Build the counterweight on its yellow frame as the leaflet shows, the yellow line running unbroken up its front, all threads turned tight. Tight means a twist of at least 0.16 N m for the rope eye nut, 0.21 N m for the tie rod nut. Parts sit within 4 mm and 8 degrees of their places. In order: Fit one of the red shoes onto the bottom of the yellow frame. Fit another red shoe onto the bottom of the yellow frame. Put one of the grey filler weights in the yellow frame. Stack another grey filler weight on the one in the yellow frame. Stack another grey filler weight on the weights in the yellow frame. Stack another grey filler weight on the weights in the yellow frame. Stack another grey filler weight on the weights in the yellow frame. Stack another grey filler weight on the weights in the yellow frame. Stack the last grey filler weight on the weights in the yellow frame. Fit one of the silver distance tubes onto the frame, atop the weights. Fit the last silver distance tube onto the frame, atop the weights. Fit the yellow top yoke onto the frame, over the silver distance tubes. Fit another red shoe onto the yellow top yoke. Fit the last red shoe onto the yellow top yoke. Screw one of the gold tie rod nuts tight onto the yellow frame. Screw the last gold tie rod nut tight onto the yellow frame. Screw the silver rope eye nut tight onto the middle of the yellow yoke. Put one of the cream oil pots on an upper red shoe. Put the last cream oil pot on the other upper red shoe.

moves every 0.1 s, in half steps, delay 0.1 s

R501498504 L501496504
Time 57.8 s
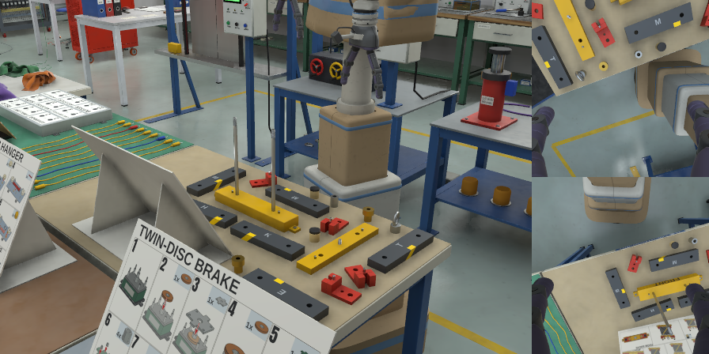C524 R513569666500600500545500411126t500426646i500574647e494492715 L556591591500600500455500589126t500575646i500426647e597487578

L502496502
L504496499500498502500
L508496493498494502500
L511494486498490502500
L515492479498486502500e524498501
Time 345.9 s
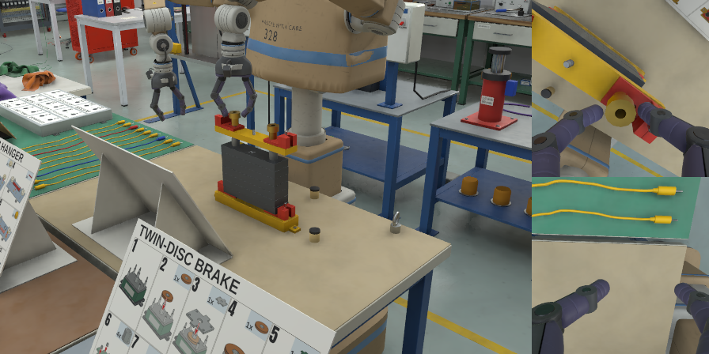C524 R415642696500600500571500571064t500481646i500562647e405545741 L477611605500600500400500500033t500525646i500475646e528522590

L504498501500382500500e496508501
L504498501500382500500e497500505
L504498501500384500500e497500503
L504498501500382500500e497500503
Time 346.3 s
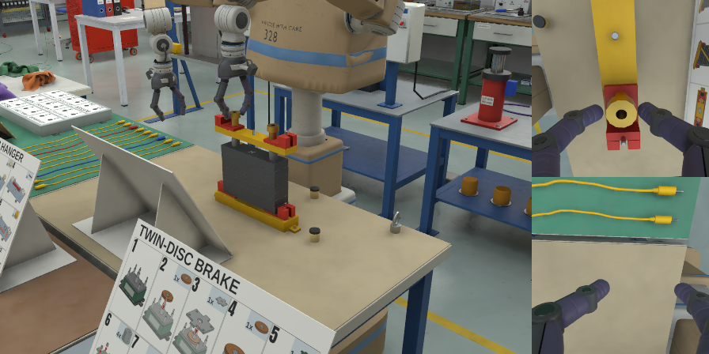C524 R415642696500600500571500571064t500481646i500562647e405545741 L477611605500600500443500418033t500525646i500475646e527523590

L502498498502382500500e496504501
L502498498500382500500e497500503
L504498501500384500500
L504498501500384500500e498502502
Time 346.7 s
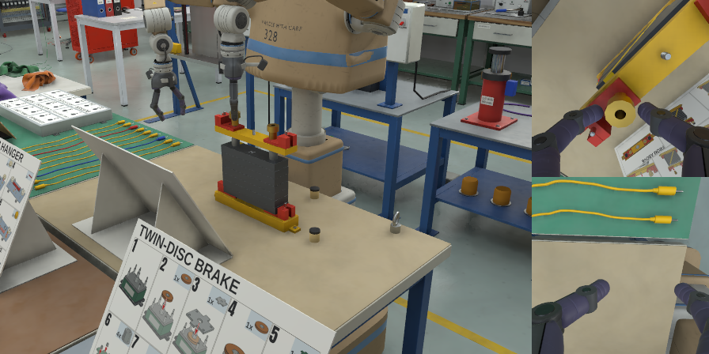C524 R415642696500600500571500571064t500481646i500562647e405545741 L477611605500600500525500403033t500525646i500475646e527524590

L504498501500384500500e500498502
L504496501500382500500e500498502
L504498501500382500500e500500502
L504498499500384502500e498504500
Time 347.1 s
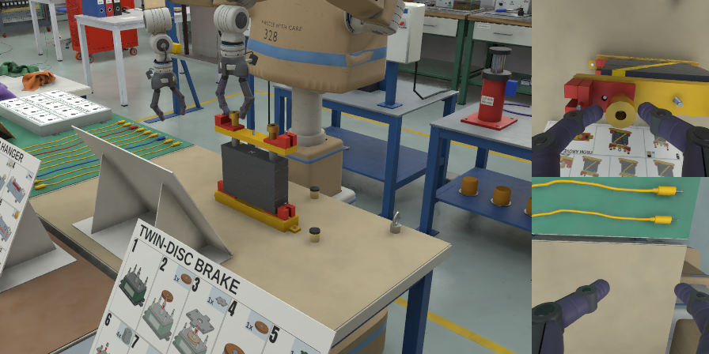C524 R415642696500600500571500571064t500481646i500562647e405545741 L477611605500600500589500455033t500525646i500475646e527523590

L504498501500382502500e498502500
L504498501502380500500e498504500
L504496501502390500500
L504498499500428500500
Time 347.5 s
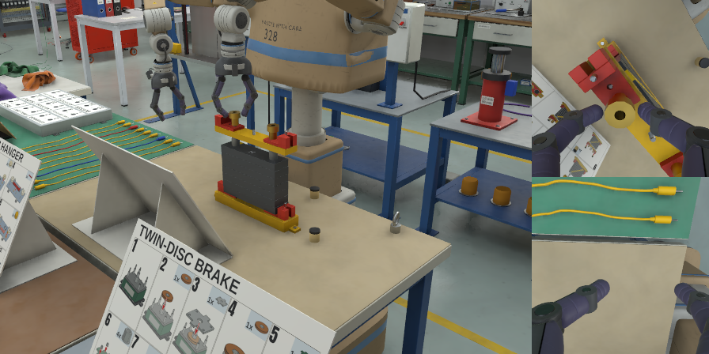C524 R415642696500600500571500571064t500481646i500562647e405545741 L477611605500600500593500537033t500525646i500475646e527524589

hold
L504498501500496500500
hold
Lt500494500i500505501
Lt500497499i500503499
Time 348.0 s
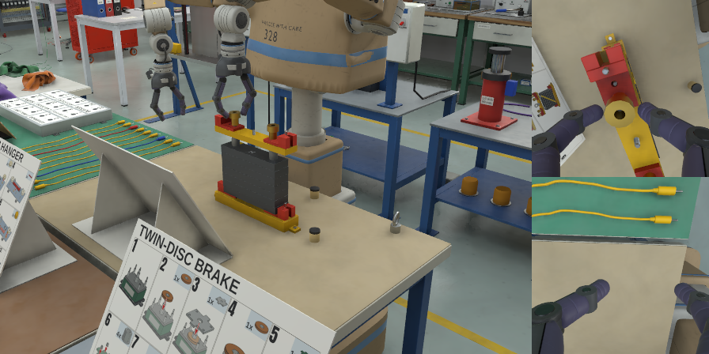C524 R415642696500600500571500571064t500481646i500562647e405545741 L477611605500600500588500547031t500524646i500476646e527525589

L504498501500498500500t500488496i500517495
Lt500499500i500501500
L504498501500498500500t500488497i500517495
Lt500478491i500531486
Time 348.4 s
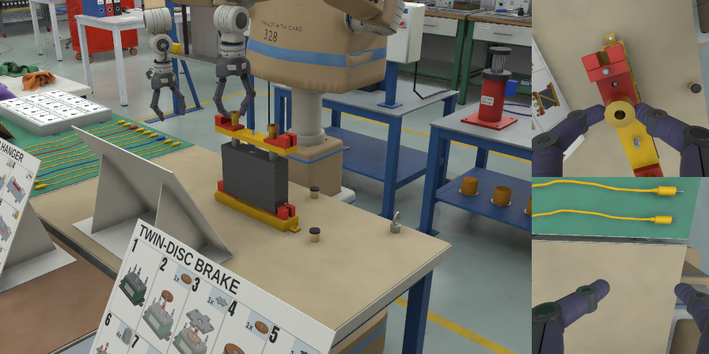C524 R415642696500600500571500571064t500481646i500562647e405545741 L477611605500600500587500548025t500520646i500479646e527525589

L504498501500506502500t500471486i500540477
L502498500500530502500
L502498500500558500500t500472486i500540477
L502498500500586500500e497484514
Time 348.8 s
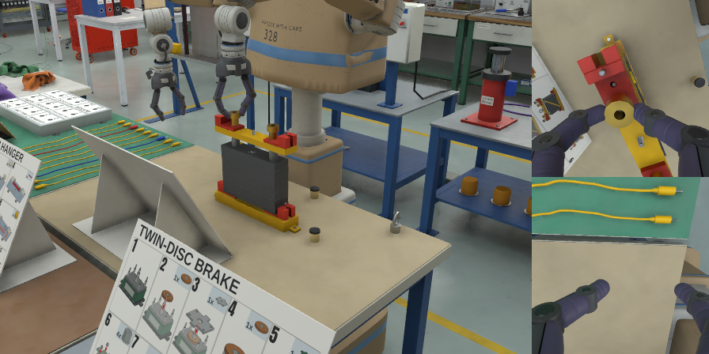C524 R416642696500600500571500571064t500481646i500562647e405545741 L477611605500600500596500529021t500519645i500481646e527524590

L502498500500608500500
L504498501500614500500
L504498501500618500500
L502498500500618500500e500478518
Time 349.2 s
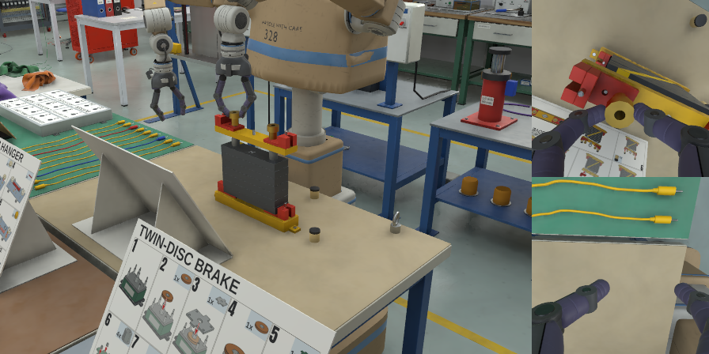C524 R415642696500600500571500571064t500481646i500562647e405545741 L477611604500600500587500451021t500519645i500481646e528520592

L502498500500618500500
L503498503500618500500
L503498503500616500500
L503498503500618500500e500480520
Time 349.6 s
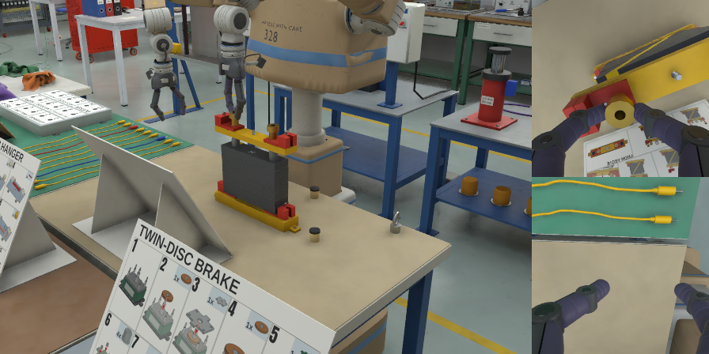C524 R415642696500600500571500571064t500481646i500562647e405545741 L477611604500600500519500402021t500519645i500481645e528516596

L503498503500616500500
L503498503500618500500e498492510
L503498503502618500500e498502498
L504498501502616500500
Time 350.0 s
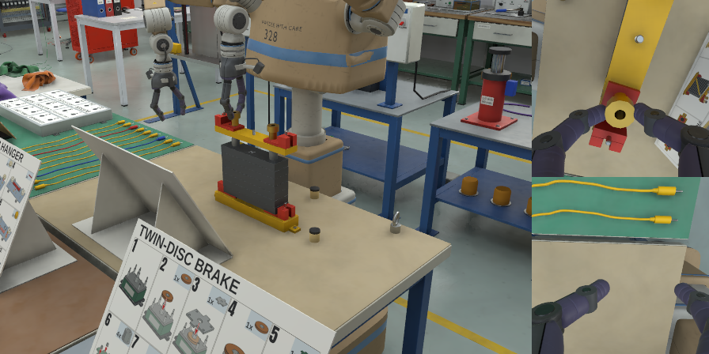C524 R415642696500600500571500571064t500481646i500562647e405545741 L477611604500600500439500421021t500519645i500481645e528513598

L504498501500618500500e498502502
L503498503500616500500e497508497
L504498501500616500500
L506498501500616500500e498502500
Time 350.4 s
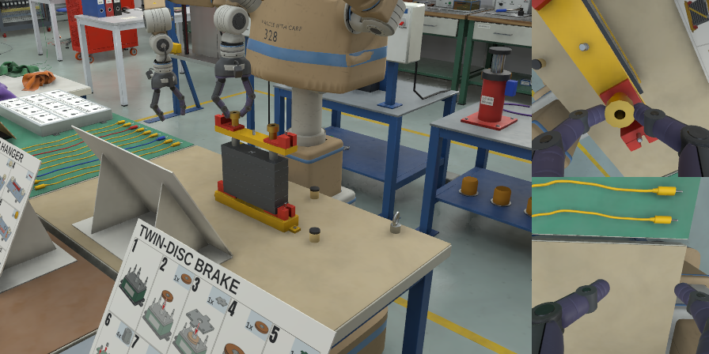C524 R415642696500600500571500571064t500481646i500562647e405545741 L477611604500600500400500493021t500519645i500481646e528513599

L506498501500618500500e498504498
L504498501500616500500e498504500
L504498501500616500500e498502500
L504498501500616500500e498504498
